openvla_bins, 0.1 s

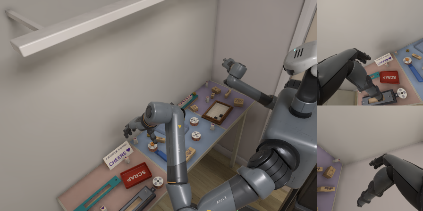R 451 -220 1435, 44 21 87, -45 -79 42, 96, tips 17 -13 122, 29 106 123, 6 107 125, -13 40 67. L -65 127 953, 8 75 65, 84 31 -45, 96, tips 17 13 122, 29 -106 123, 6 -107 125, -18 -107 121. Base. Camera 1077, -8 -75 -66

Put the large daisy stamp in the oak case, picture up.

144 143 134 115 135 148 255 128 128 128 128 128 128 128 128 128 128 128 128 128 128 128 128 128 128 255 128 128 128 128 128 128 128 128 128 128 128 128 128 128 128
